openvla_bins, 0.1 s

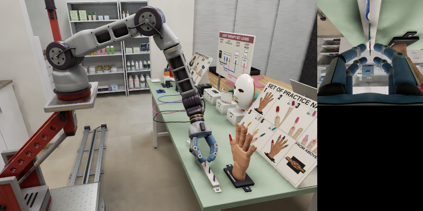R 189 210 803, 15 91 -39, 98 -10 16, 16, tips 19 -16 146, 18 16 147, -18 15 147, -18 -15 147. Base. Camera 577, -3 -92 -40

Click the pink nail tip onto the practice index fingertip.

128 128 128 128 128 128 30 128 130 128 128 126 128 128 126 128 128 130 128 128 128 128
